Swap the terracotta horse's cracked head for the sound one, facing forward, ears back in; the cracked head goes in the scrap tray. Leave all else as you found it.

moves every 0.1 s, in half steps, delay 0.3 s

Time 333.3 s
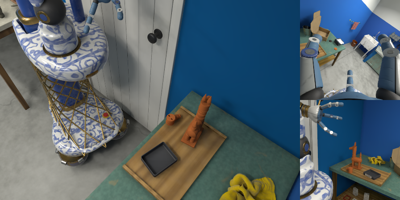C553 R462608412491518402401502510142t500418647i571541647m429541647e406546457

hold
R503508499505504492500t500506500i495497500m505497500
R507520497513512480500t500512500i490494500m510494500
R511526498515516472500t500511500i490494500m510494500
R513528499516518470500t500509499i491495499m509495499
R512528500516518470500t500506500i491495500m509495500
R512528500516520470500t500505500i490495500m510495500
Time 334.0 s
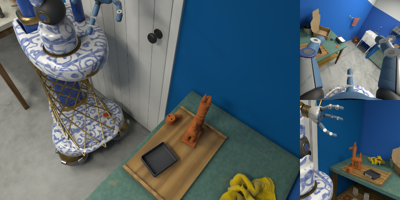C553 R463612412487527405402513517126t500429647i561535647m439535647e408546457

R512526500514522471500t500506500i490494500m510494500
R514524500514522471500t500507500i490494500m510494500
R513524501514522471500t500508500i490494500m510494500
R515524502514522471500t500508500i490494500m510494500
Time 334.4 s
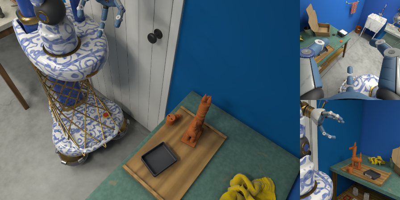C553 R466618412480541411411531534103t500437647i550529647m450529647e413546456

R516524501511522471500t500508500i490494500m510494500
R518522502511524471500t500508500i490494500m510494500
R517522503511526471500t500508500i489494500m511494500
R518520502510526473500t500511500i489494500m511494500
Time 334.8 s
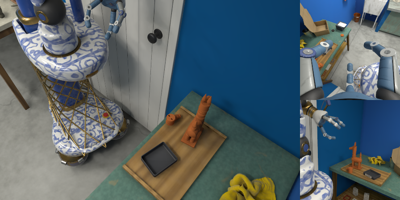C553 R469624413476553419427545551078t500447647i538522647m462522647e416546454

R519520500510526473500t500512500i495497500m505497500
R519520500510526473500t500512500i496497500m504497500
R521518501509526475500t500512500
R522518502509526475500t500504499i492496498m508496498
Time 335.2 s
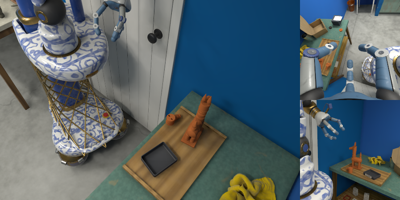C553 R472629413472564428449553567052t500459647i527515647m473515647e420546452

R522516502507528474500t500511496i482490493m518490493
R522514499507530474500t500502499i498499499m502499499
R522514499508530477500t500509498i494496497m506496497
R524514499508528477500t500498502i510506503m490506503
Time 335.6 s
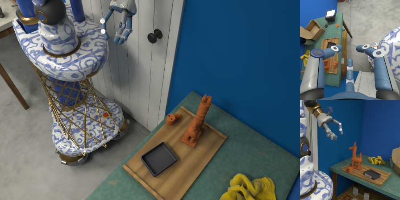C553 R477633414472573438474556578031t500471645i518511645m482511645e424546450

R524514499506528475500
R525512497506530475500
R525512497507532478500
R527512495507532478500
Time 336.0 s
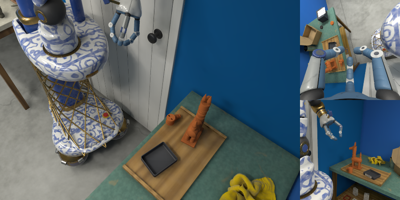C553 R482636414473581448502554584034t500473646i521512645m479512645e427547448

R527510495505530477500
R528508494505532477500
R528510494507532478500
R529510492506532480500
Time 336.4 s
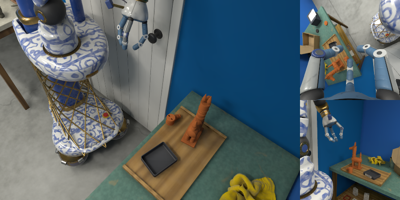C553 R488639414476587458530548582040t500472646i524514646m476514646e430547446

R529506492504532479500
R530506490506532480500
R529504488506532480500
R529506488506534480500
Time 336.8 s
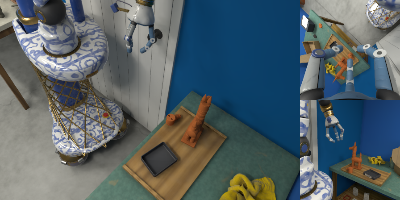C553 R494641413480592466556539573040t500472646i524514646m476514646e433548444

R529504488506534480500
R530504486505532482500
R530502483505532482500
R531502481505534482500
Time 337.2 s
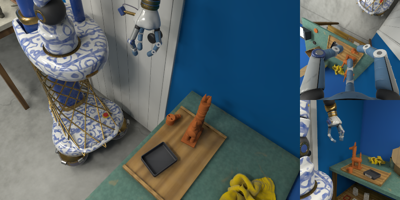C553 R501642410487596474577526558040t500472646i524514646m476514646e436549441

R531502481505534482500
R531502481505534482500
R529500480505534482500
R528498478505534482500
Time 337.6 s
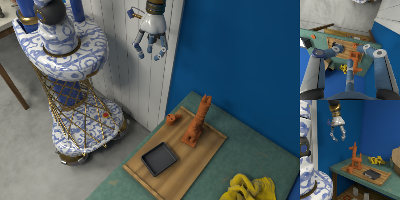C553 R508643407493598480592514537040t500472646i524514646m476514646e439551438

R529498476505534482500
R529500476506534483500
R529498473506534483500
R529496473506536483500
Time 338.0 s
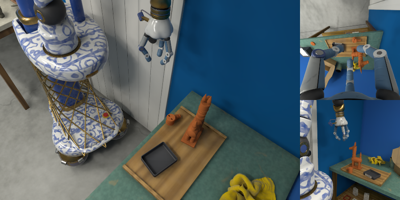C553 R514643403502599484599500513040t500472646i524514646m476514646e441552436

R528496470506534483500
R528496470506534483500
R526496469506534483500
R526494467505534484500
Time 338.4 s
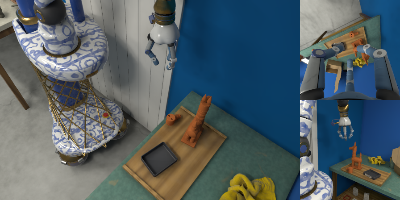C553 R521642397510599487598488487040t500472646i524514646m476514646e443553433

R526494467505536484500
R526494467506534483500
R519496474504526486500
R509496486
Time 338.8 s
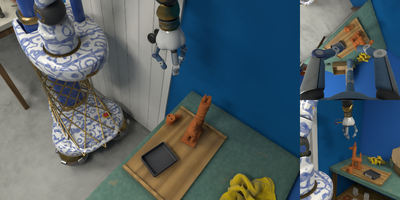C553 R527641390518598488590479461040t500472646i524514646m476514646e445555431

hold
hold
hold
hold
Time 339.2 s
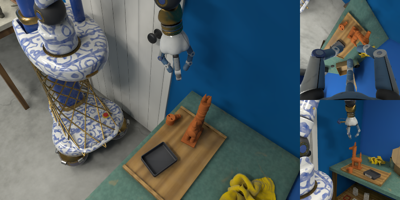C553 R529641387522597488583474451040t500472646i524514646m476514646e446555430

hold
R509500496501500498500t500503500i498499500m502499500
R521502489502500497500t500505500i497498500m503498500
R540506482502500497500
R557510474502498497500t500505500i497498500m503498500
R571516469502498494500i497498500m503498500
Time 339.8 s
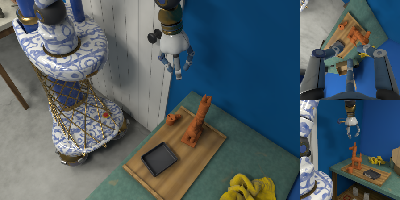C553 R531641386523596488583474451038t500474646i523514646m476514646e447556429

R576524465503500492500i497498500m503498500
R571530469503500492500t500505498i493496497m507496497
R559536474503500492500t500500501i499500500m501500500
R540534482t500504499i496498499m504498499
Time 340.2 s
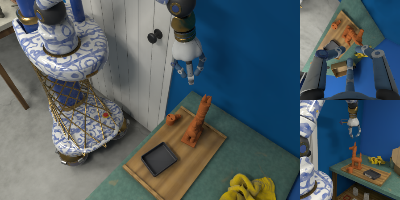C553 R544643381526596490583472451028t500479646i520511646m480511646e458565422

R520528491500500496500t500509496i489494495m511494495
R507516497t500498500i501500501m499501501
hold
R500500500
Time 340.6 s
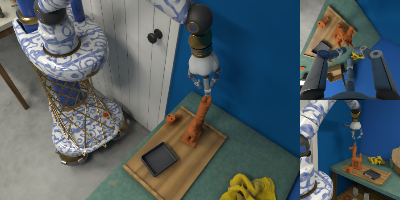C553 R555651376529595492582470450019t500483646i516509645m484509645e465573417

hold
hold
hold
hold
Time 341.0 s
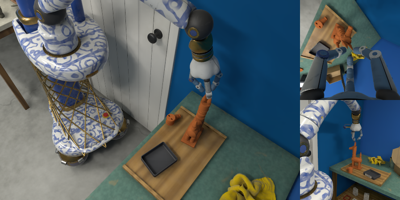C553 R555652376530595492581470450023t500480646i517509646m483510646e465573417

R499514502
R501528503
R502538501501500498500
R500540500
R498536499
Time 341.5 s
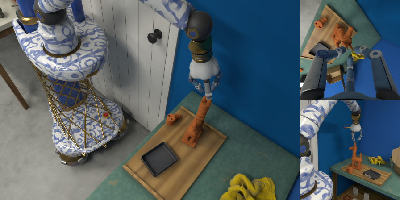C553 R555655376530595492581470450024t500480646i517510646m483510646e466574416

R500528500t500502500i498499500m501499500
R500518500t500504500i497498500m503498500
R500510500i496498500
Rt500504500i496498500m503498500
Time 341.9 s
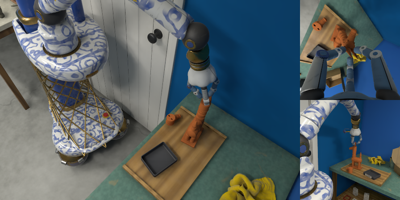C553 R555662376531595492581469450024t500480646i517510646m483510646e467576415

Rt500499500i496498500m503498500
Ri496498500m503498500
Ri496498500m504498500
Ri496498500m504498500
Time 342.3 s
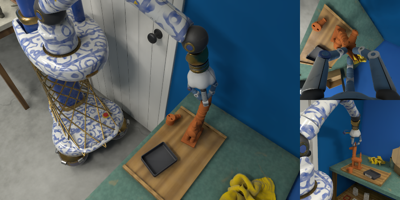C553 R555664376531595492581469450015t500484646i513507646m486508646e467576415

Ri496498500m504498500
Ri496497500m504497500
Ri499499499m501499499
Rt500504499i495497497m505497497
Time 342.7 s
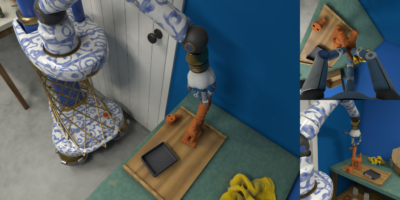C553 R555664376531595492581469450010t500482646i509505647m490506647e467576415

Ri494497496
hold
hold
R500488500t500504498
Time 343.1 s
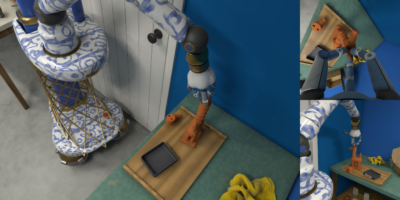C553 R555664376531595492581469450008t500482646i508504646m491505646e467576415

R497476501
R482478505
R465490514
R444518521500504500500i495498498
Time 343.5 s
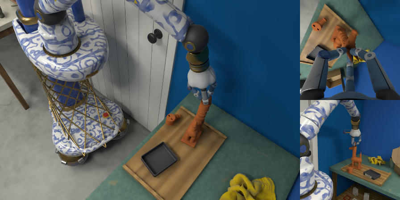C553 R555661376531595492581469450008t500483646i508504646m491505646e467575415

R426548527499508502500
R422568529499520502500m505498497
R427576530499530502500
R434584527499536502500
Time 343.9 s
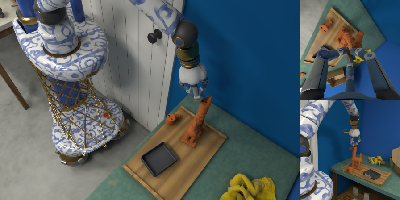C553 R544665380531595491580469448008t500483646i508504646m491505646e460568418

R440590524499536502500
R452594519499534502500
R463592514498532503500
R477578509498526503500
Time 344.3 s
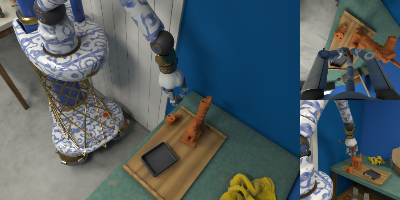C553 R530683385527595483565469431008t500483646i508504646m491505646e462566425

R490556505497518501500
R496530502498510499500
hold
hold
